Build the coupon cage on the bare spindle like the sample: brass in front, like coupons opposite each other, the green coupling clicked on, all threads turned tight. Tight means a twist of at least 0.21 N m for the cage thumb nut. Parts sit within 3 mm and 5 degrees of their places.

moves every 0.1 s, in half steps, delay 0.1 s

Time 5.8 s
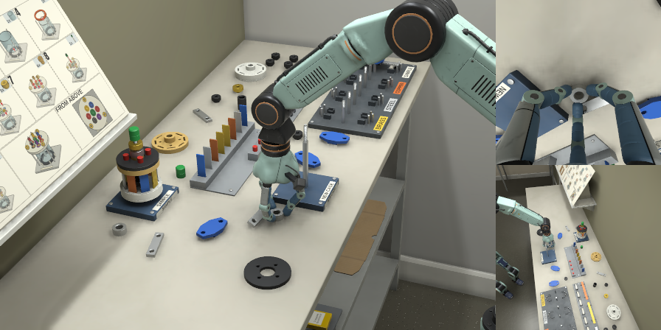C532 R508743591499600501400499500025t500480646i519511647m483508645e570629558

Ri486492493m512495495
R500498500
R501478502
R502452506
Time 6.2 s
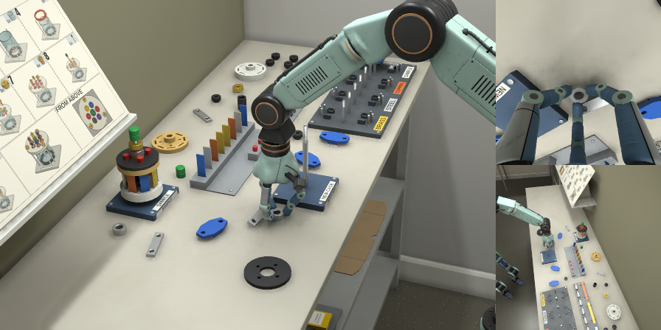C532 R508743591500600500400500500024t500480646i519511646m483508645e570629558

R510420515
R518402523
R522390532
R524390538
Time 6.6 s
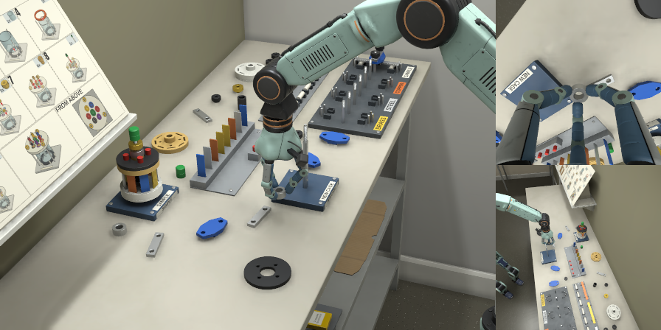C532 R511727594499600500400499500024t500480646i518511646m483509646e576621556

R529392545
R534400547
R541408555
R543428554
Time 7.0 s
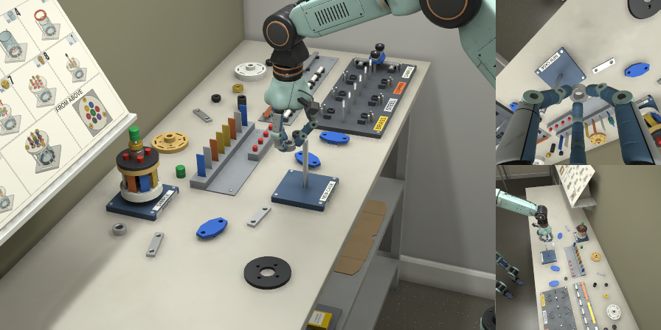C532 R517704604499600500400499500024t500480646i518511646m483509646e584613556

R537468545
R529506529m513495493
R515516516
hold
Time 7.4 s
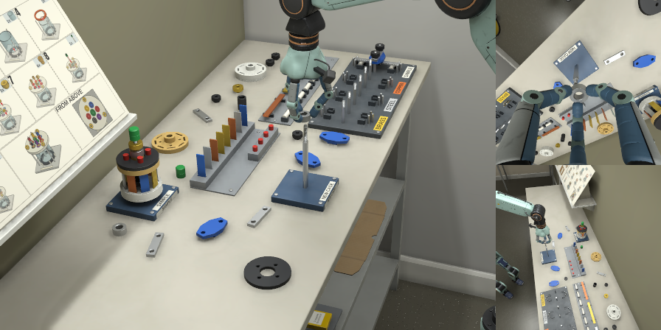C532 R525696613500600500400500500024t500480646i518511646m483509645e589611559

hold
hold
R500504500
R499508503
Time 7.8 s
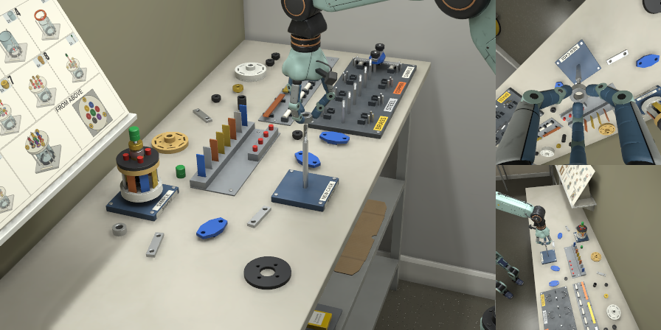C532 R526697614500600500400500500024t500480646i518511646m483509645e589611559

R499522503501500502500
R500538500
R502550499
R500556500
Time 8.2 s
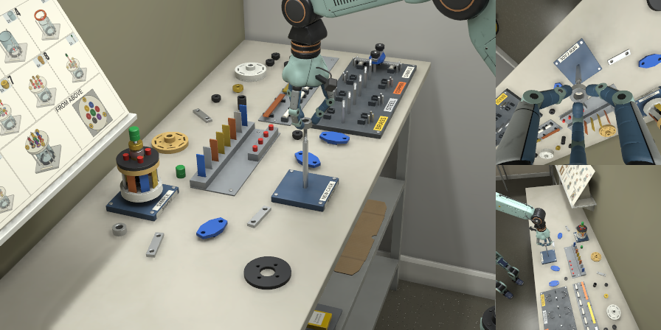C532 R525701614499600501400499500024t500480646i518511646m483509645e589612560

R500558500
R500560500
R500558500
R500558500
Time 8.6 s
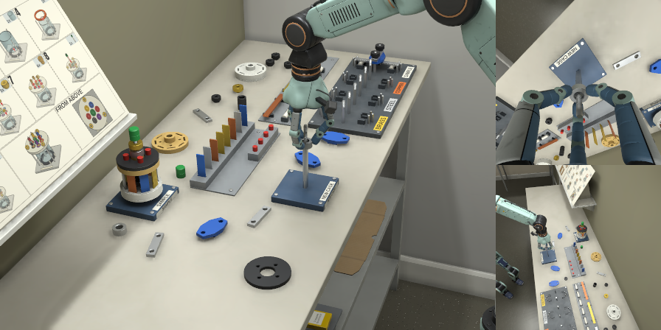C532 R525714614499600501400499500024t500480646i518511646m483509645e586616562

R500550500
R500542500
R501522502
hold
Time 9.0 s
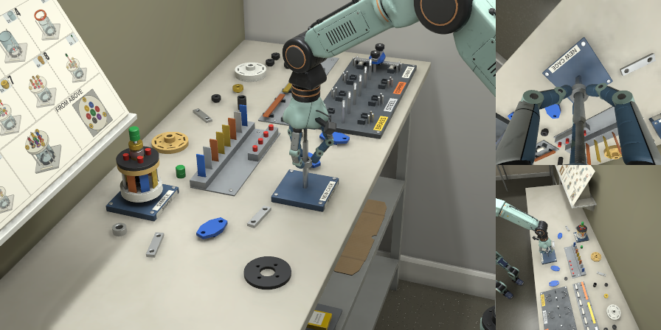C532 R525725614499600501400499500024t500480646i518511646m483509645e583620564

R500500500
hold
Rt500507497i490494495m509496496
Rt500502499i496498499m503498499
R500498500t500499500i501500500m499501500
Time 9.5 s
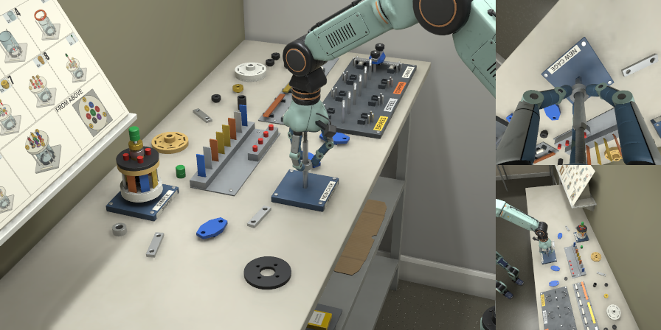C532 R525726614499600501400499500024t500480646i519511646m483509645e583621565

Rt500497500i503501500m498502500
R500494500t500496500i504502500m497502500
R500476500
R500454500t500497500m497502501
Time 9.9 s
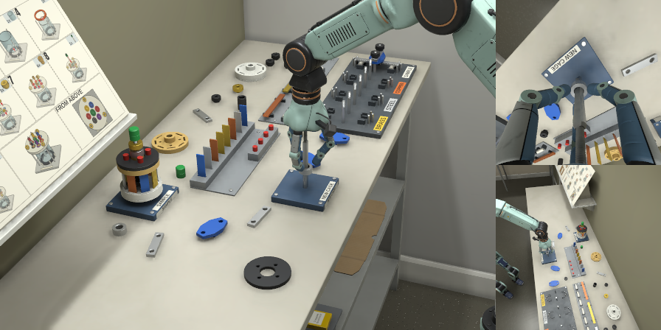C532 R525725614499600501400499500030t500477646i522512647m481510645e583620564

R500428500t500498500
R500408500m498502501
R500402500t500499500
R500408500
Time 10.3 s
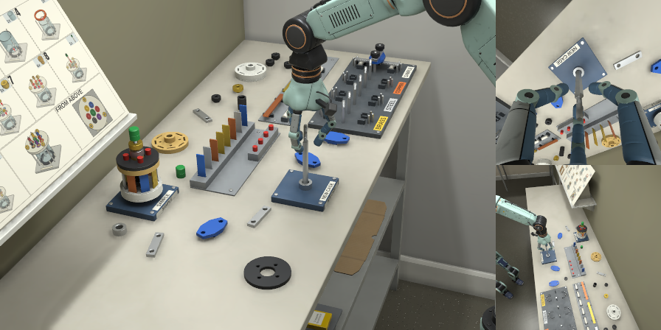C532 R525711614499600501400499500036t500474646i524513647m478512646e587615561

R500428500m499501500
R500448500
R500474500
hold
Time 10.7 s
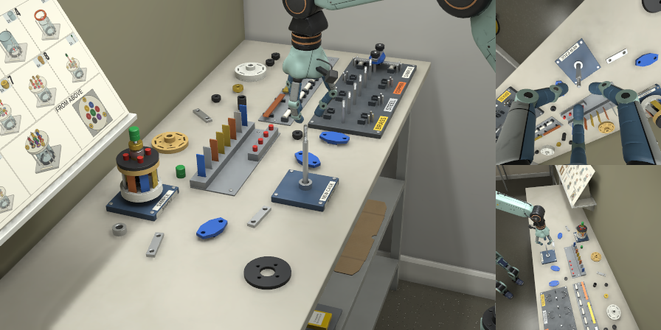C532 R526695614499600501400499500037t500474646i524513647m477513646e590611559

hold
hold
B501499501
B502497503
B505495507
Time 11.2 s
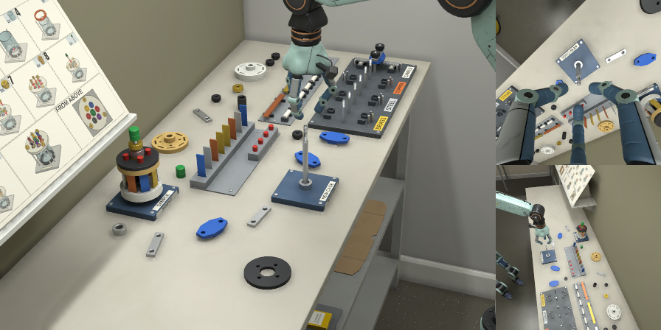C532 R526693614499600501400499500037t500474646i524513647m477514646e590611559

R501500502 B508492511
B511488515
B514485518
B517483522
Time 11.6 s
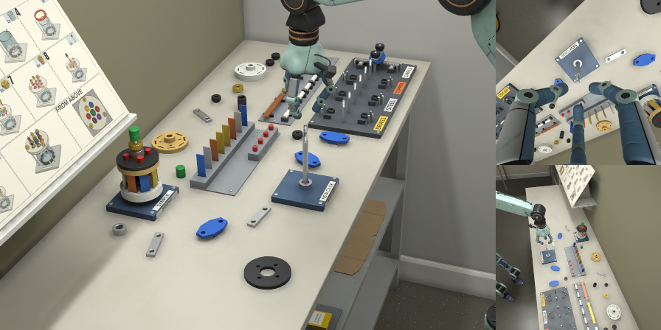C532 R524694615499600501400499497037t500474646i524513647m477514646e591611561

B519481525
B521478528
B524475531
B526474534
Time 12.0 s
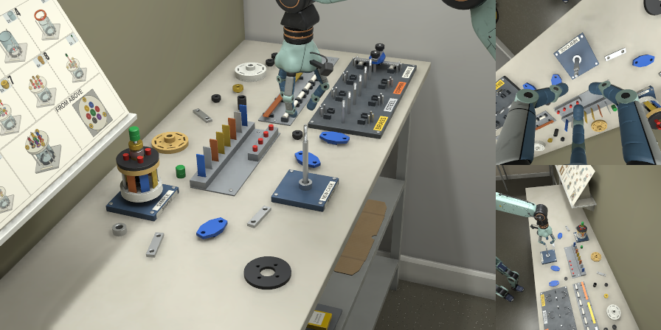C532 R521694617499600501401499489037t500474646i524513647m477514646e592611569

B528472537
B530470539
B532468542
B533467543
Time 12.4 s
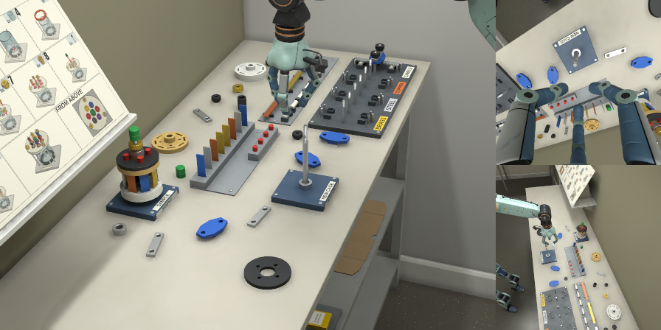C532 R517693620499600501402499478037t500474646i524513647m477514646e592611580

B534466545
B535465546
B537463548
B538462549
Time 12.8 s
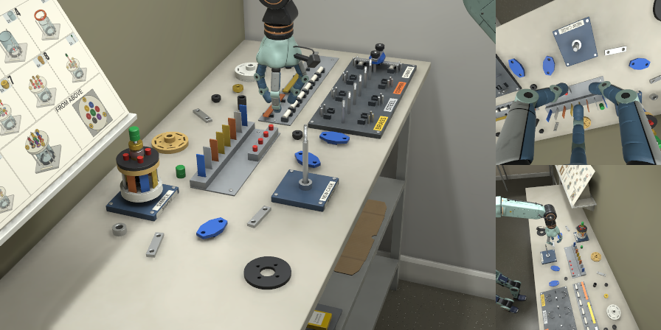C532 R511693624499600500406499465037t500474646i524513647m477514646e591611594

B538462550
B538463550
B538463549
B539462550
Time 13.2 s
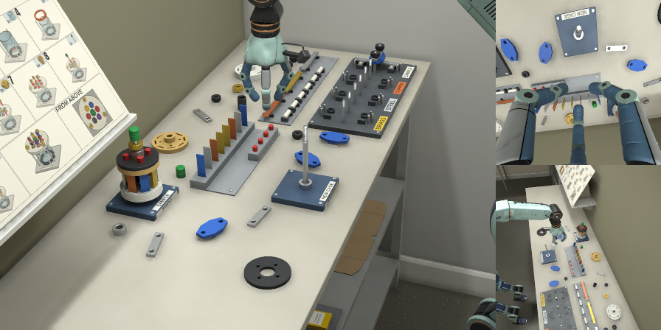C532 R504693627499600500412499452037t500474646i524513647m477514646e587611609

B538462550
B537463549
B536464547
B535465545
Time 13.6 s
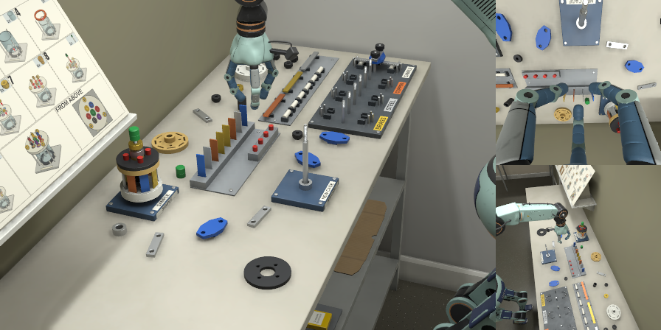C532 R497693628499600500421499439037t500474646i524513647m477514646e582611623

B534466544
B533468542
B531469540
B529471539
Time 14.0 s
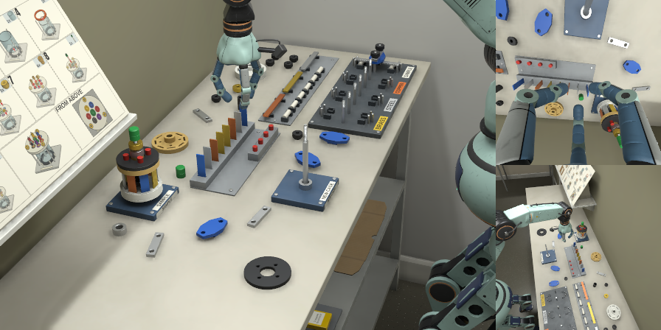C532 R490693629499600500429499429037t500474646i524513647m477514646e575611635

B527473536
B524475533
B522477529
B520479526
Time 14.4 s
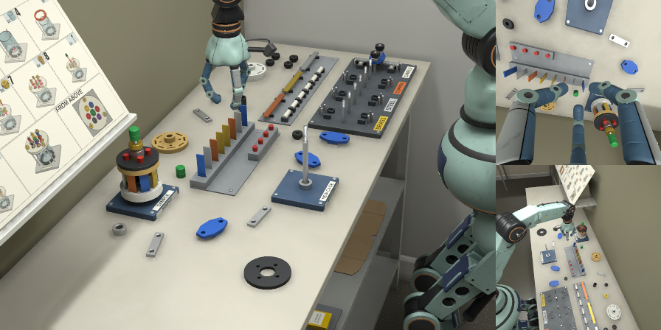C532 R484694628499600500438499422037t500474646i524513647m477514646e568611644

B518482523
B515484520
B512487517
B509490513
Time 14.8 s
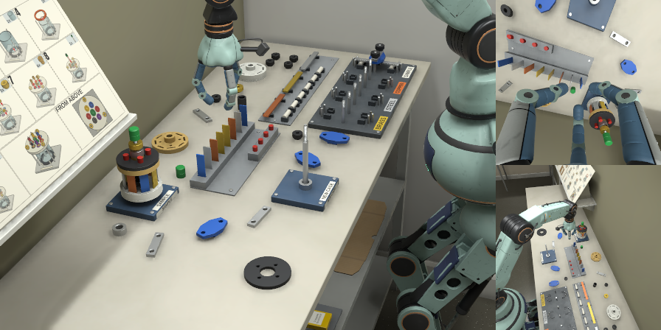C532 R481694628499600499444499417037t500474646i524513647m477514646e563611650

B507493509
B504496505
hold
hold
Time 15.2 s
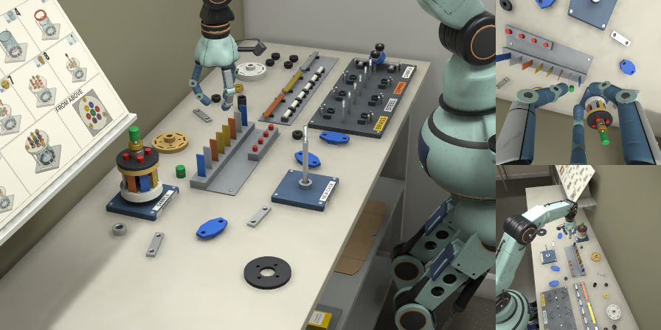C532 R479694627499600499446499416037t500474646i524513647m477514646e561611652

R503500525500498500500t500498500m499500500
R503502555500496500500
R502508585500494500500
R504514606500492500500
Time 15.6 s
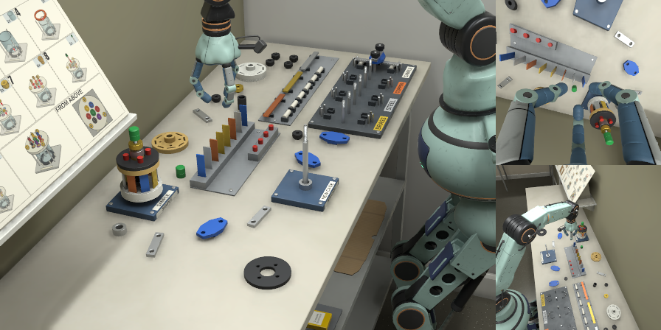C532 R480694633499600499447499415039t500472646i524513647m476514646e562609654

R505520614500492500500
R504524619502492499500
R504524617502492499500
R504524619502492499500
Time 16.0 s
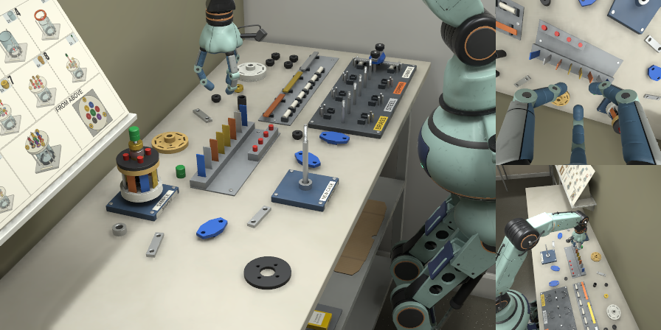C532 R481698657499600499453499412039t500472646i524513647m476514646e563607664

R504524619502492499500
R506524616502492499500
R506526616502492499500
R504528617503492501500
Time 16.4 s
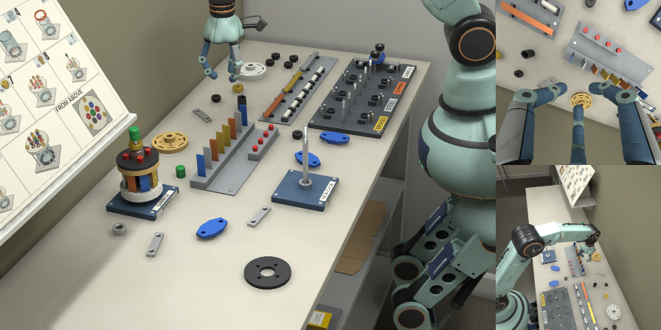C532 R482703683500600499458499409039t500472646i524513647m476514646e562609673

R504528617501490502500
R504528619502490499500
R504528619502492499500
R505528614502492499500
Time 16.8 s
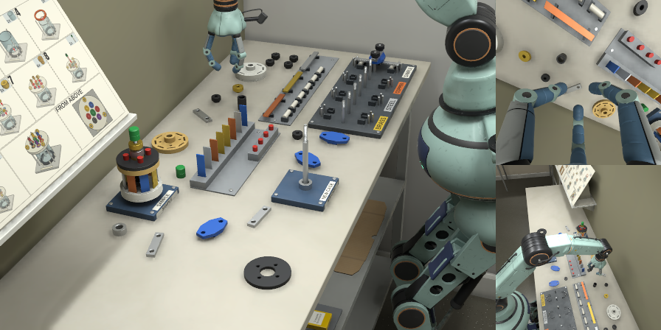C532 R483709709500600500465499406039t500472646i524513647m476514646e559613684

R506528616502492499500
R504528617503492501500
R504530617501492502500
R506530618500492500500
